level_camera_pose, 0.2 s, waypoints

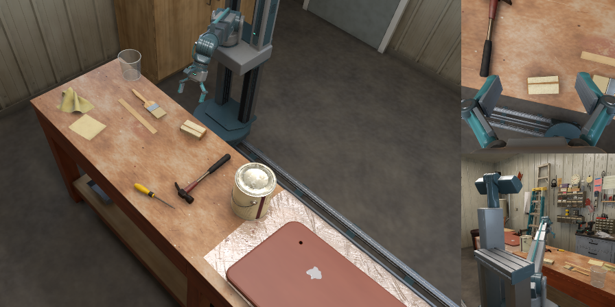R -60 1227 1283, -24 86 -45, -87 2 50, 96. Base. Camera 2383, 7 78 62, 100 -9 0
R485807571476586455413502550096 B500500500

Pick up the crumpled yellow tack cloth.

R469810576471585456417500555096
